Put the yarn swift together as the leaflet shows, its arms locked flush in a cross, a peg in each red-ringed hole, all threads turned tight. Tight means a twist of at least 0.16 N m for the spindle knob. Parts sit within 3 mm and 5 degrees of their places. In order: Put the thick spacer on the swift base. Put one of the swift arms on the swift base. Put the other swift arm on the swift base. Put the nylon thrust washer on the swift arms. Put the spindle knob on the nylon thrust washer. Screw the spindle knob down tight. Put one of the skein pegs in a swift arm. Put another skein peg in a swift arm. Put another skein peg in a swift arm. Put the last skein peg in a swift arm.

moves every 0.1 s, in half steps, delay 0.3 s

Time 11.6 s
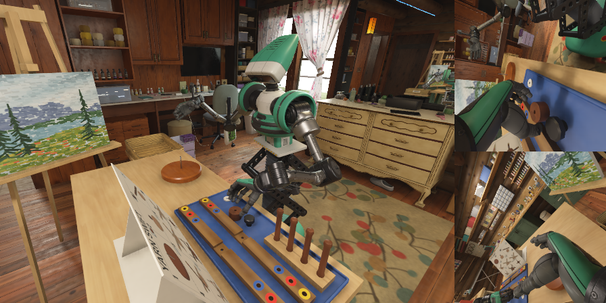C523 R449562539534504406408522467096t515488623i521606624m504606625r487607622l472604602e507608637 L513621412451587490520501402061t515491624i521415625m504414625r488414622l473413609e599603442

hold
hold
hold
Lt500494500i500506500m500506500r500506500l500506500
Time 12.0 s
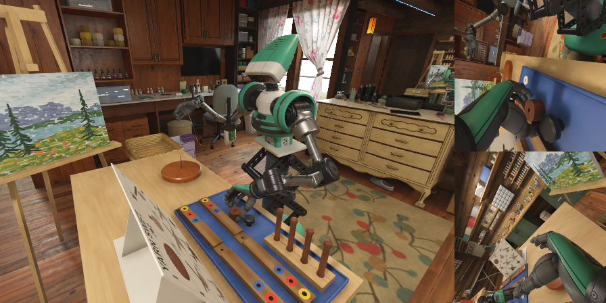C523 R449562539534504406408522467096t515488623i521606624m504606625r487607622l472604602e507608637 L511626412451586490520500402062t515491624i521415625m504414625r488414622l473413609e598604442

Lt500489500i500511500m500511500r500511500l500512500
Lt500488500i500512500m500512500r500512500l500511500
Lt500496500i500502500m500501500r500506500l500504500
Lt501487498i500506499m500501499r500503500l500502500
Lt502475494i499512497m500504498
Lt502471492i499516497m500507498
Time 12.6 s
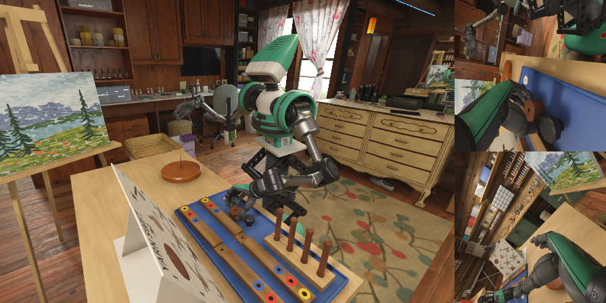C523 R449562539534504406408522467096t515488623i521606624m504606625r487607622l472604602e507608637 L511626412451586489520500402044t515483625i521424625m504424625r488423622l473423609e598604442

Li499517496
Lt502472492i500521496m500510498r500503500l500503500
Lt503473492
Lt503474493i500520496r500503500
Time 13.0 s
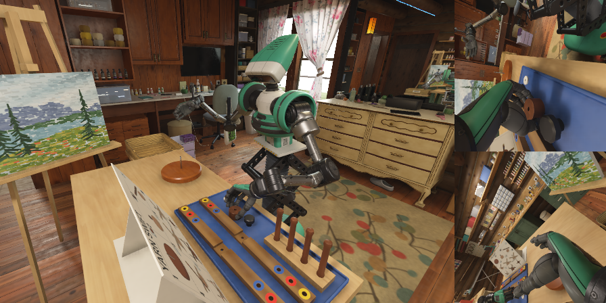C523 R449562539534504406408522467096t515488623i521606624m504606625r487607622l472604602e507608637 L511626412451586489520500402041t515479624i521423625m504423625r488426622l473425609e598604442

Lt502476494i499517497m500508499
Lt502478494i499515497
L498494502t502481496i499513498m500506499
L492478508t501483496i500512498
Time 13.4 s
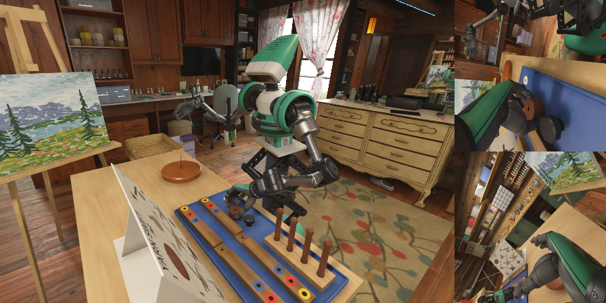C523 R449562539534504406408522467096t515488623i521606624m504606625r487607622l472604602e507608637 L511625412451586490520500402040t515479624i522423625m504424625r488429622l473428609e598604442

L479466529t501485497i500513498
L459464553m501505498
L444468573t501486497
L436476582t501485497i499512498
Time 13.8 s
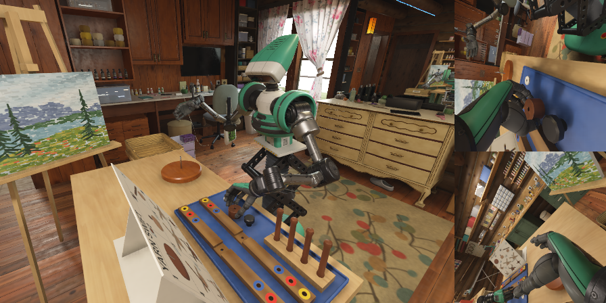C523 R449562539534504406408522467096t515488623i521606624m504606625r487607622l472604602e507608637 L510623413451586489520500402041t515479624i521423625m504424626r488430622l473428609e597604441

L434484588t501484497m500505499
L432486588t501482496i499513498
L432484588t501481496
L432482588
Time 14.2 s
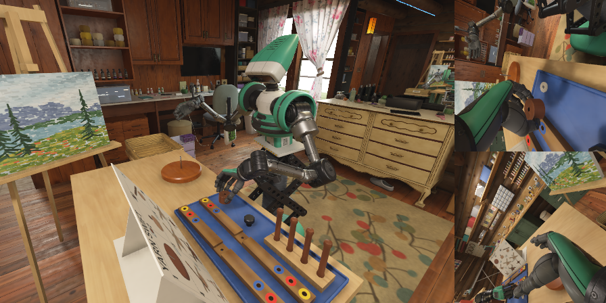C523 R449562539534504406408522467096t515488623i521606624m504606625r487607622l472604602e507608637 L500617426451587489520499402041t515480624i522424625m504424625r488430622l473428609e593604441

L432480588
L432476588
L434472586
L434470586t502483497
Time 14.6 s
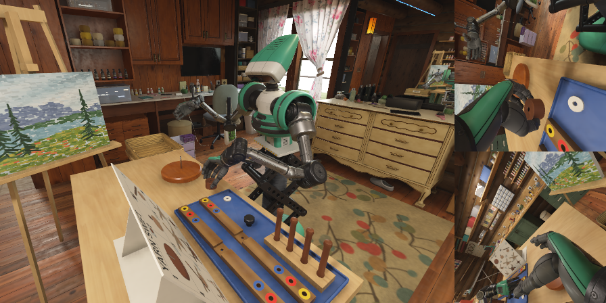C523 R449562539534504406408522467096t515488623i521606624m504606625r487607622l472604602e507608637 L485613445452587489521499402041t515480624i521424626m504424625r488430622l473428609e583606441

L434466584500500502500e414498522
L436464584
L436462584
L436462584500500502500
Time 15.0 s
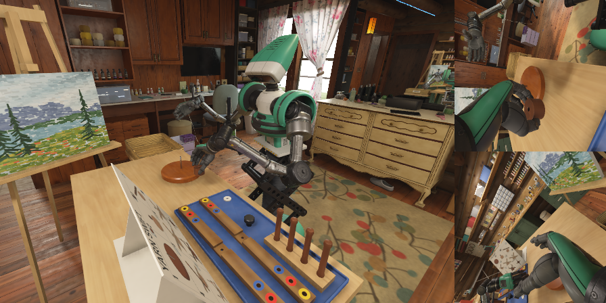C523 R449562539534504406408522467096t515488623i521606624m504606625r487607622l472604602e507608637 L472607463452587489521499402041t515480624i521424626m504424625r488430622l473428609e568606443

L436468584
L438476581
L450492567
L467512545
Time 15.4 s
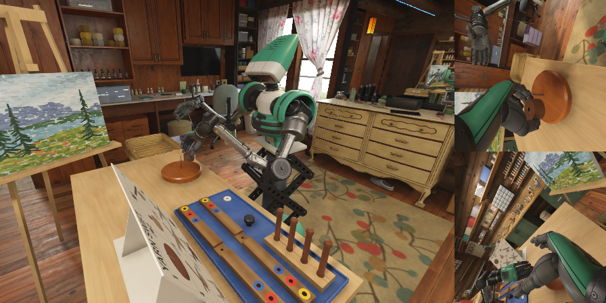C523 R449562539534504406408522467096t515488623i521606624m504606625r487607622l472604602e507608637 L458599481451587489521499402041t515480624i521424626m504424625r488430622l473428609e550604449

L482522520500500502500
L494514506
Lt502484497i499512498
hold
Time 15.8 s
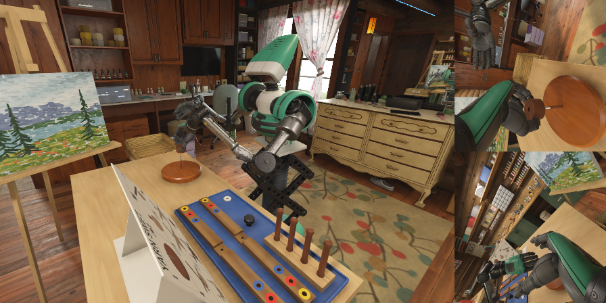C523 R448562539534503406408522467096t515488623i521606624m504606625r487607622l472604602e507608637 L448597495451587489521499402041t515480624i521424626m504424625r488430622l473428609e539601456

hold
L500508498502500498500
L500512494504500498500t501484497
L498514492504500496500
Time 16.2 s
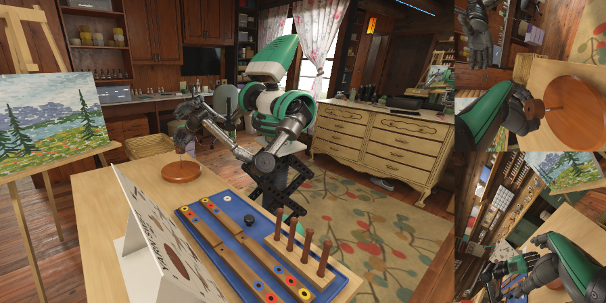C523 R449562539534504406408522467096t515488623i521606624m504606625r487607622l472604602e507608637 L447598496450586489521499402041t515480624i521424626m504425625r488430622l473428609e539601457

L498514492502500496500
L500514496502500498500
L500518500
L500520500
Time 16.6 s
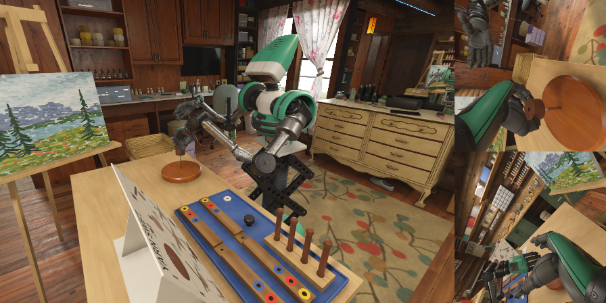C523 R449562539534504406408522467096t515488623i521606624m504606625r487607622l472604602e507608637 L447600495452587490521501402041t516480624i521424626m504425625r488430622l473428609e539602457

L500522500
L500530500
L502538500
L502542500
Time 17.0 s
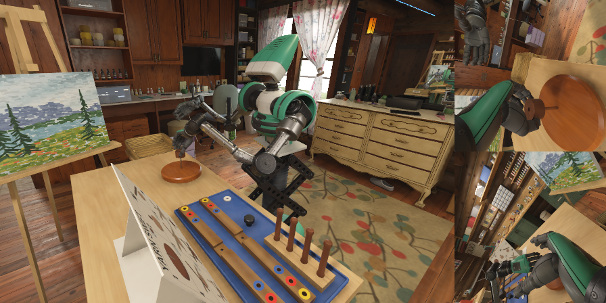C523 R449562539534504406408522467096t515488623i521606624m504606625r487607622l472604602e507608637 L446603495453588491521501402041t516480624i521424626m504425625r488430622l473428609e540603457

L500542502
L500540502
L502540500
L500532500
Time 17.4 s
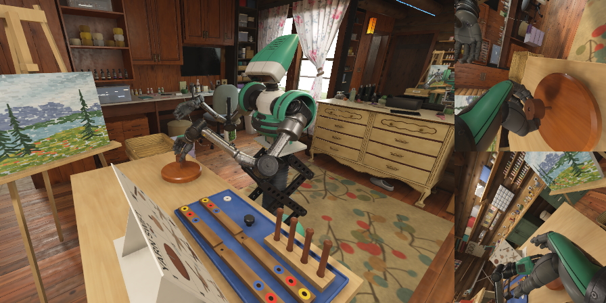C523 R449562539534504406408522467096t515488623i521606624m504606625r487607622l472604602e507608637 L446611495453588491521501402041t515480624i521424626m504425625r488430622l473428609e543605457

L500522500
L500512500t500484497i500512498
hold
hold
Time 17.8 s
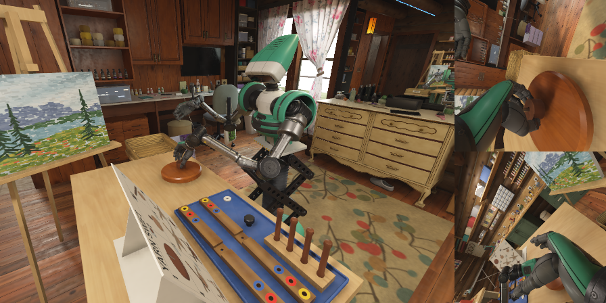C523 R449562539534504406408522467096t515488623i521606624m504606625r487607622l472604602e507608637 L446618495453588491521501402041t515480624i521424626m504425625r488430622l473428609e546608458

L500502500t501488498i500509499m500503500
Lt500496500i500503500m500501500
Lt500501500i500499500m500499500r500499500l500499500
Lt500501500i500499500r500498500l500498500
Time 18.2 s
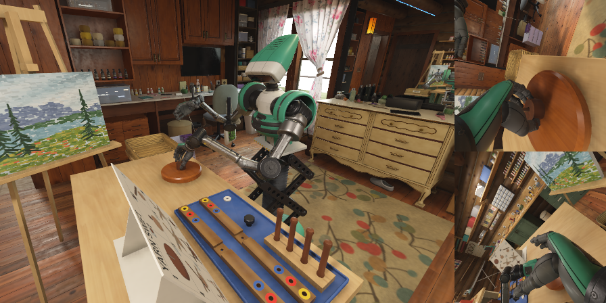C523 R449562539534504406408522467096t515488623i521606624m504606625r487607622l472604602e507608637 L446620495453588491521501402041t515480624i521424626m504425625r488430622l473428609e546608458

Lt500502500i500498500m500498500r500497500l500497500
Lt500502500i500498500m500497500r500497500l500497500
Lt501507500i500495500m500494500r500493500l500493500
Lt501509500i500492500m500492500r500488500l500488500
Li500495500m500494500r500489500l501491500
Lm500497500
Lt500501500l500498500
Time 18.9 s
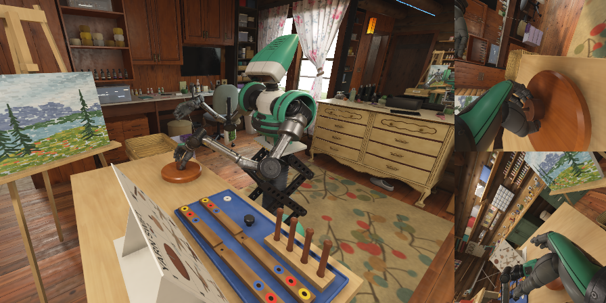C523 R449562539534504406408522467096t515488623i521606624m504606625r487607622l472604602e507608637 L446620495453588491521501402050t514485625i521420626m504420625r488425622l472423609e546608458

Lr500499500
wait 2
L500486498500494502500t500496500i500503500m500504500r500504500l500504500
L500468496500488506500
L500446486502478510500t500500499i500499500m500501500r500503500e502500496
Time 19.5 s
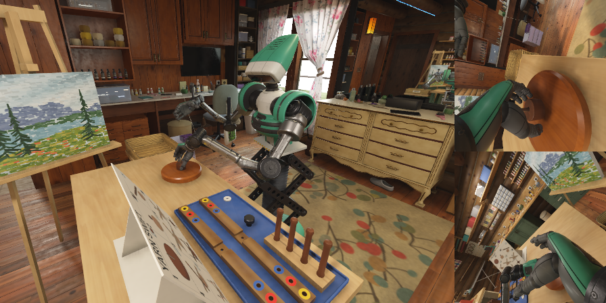C523 R449562539534504406408522467096t515488623i521606624m504606625r487607622l472604602e507608637 L446620495453588491521501402062t515492625i521415626m504415625r488414622l473412609e546608458

L499430474504470514500t500492499i499503499m500502499e504500494
L503422460508466516500t500499500i500502500m500501500e506496488
L507422444510466514500t500494500i500503500m500503500e510492484
L512432430512466512500t500502500i501500500m500500501
